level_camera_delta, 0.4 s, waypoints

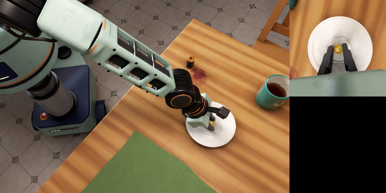R 164 721 251, 51 85 -12, -23 0 -97, 22. Camera 727, -6 89 44, 100 7 0

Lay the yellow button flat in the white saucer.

R501501501500500500478
